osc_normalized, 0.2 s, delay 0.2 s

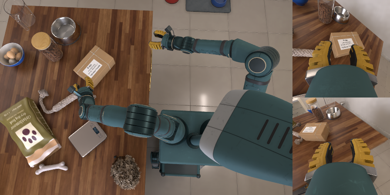R 524 254 198, 34 86 -38, 93 -38 -1, 45. L 258 603 204, 80 38 -46, 51 -84 20, 45. Camera -26 271 1149, 23 1 -97, 5 -100 0

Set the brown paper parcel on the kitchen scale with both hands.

[0.028, 0.283, -0.076, -0.054, 0.059, 0.006, -0.01, 0.028, 0.124, -0.080, -0.020, 0.093, 0.115, 0.00]
